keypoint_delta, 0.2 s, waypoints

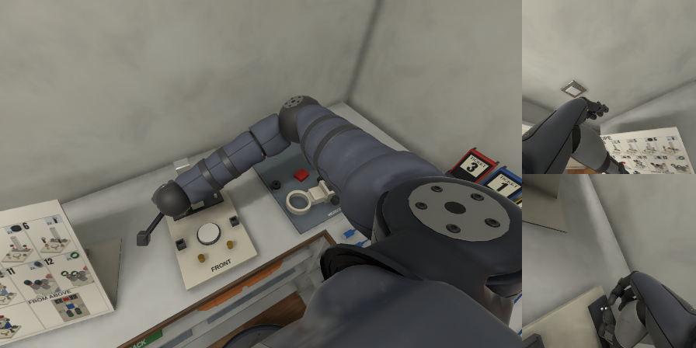R -247 607 366, 15 96 23, -83 0 55, 3, tips 17 33 107, 18 58 108, 6 45 64, -10 42 57, -22 41 52. L -475 201 177, 0 100 0, 65 0 -76, 96, tips 15 12 123, 21 -106 124, 4 -106 125, -13 -107 122, -28 -104 102. Base. Head -40 50. Camera 645, 0 77 64, 100 0 0

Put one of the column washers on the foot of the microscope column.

R500507500496500502503500496t501503498i501495498m500500500r500499501l501499502 L500501500 B500500500 E500499
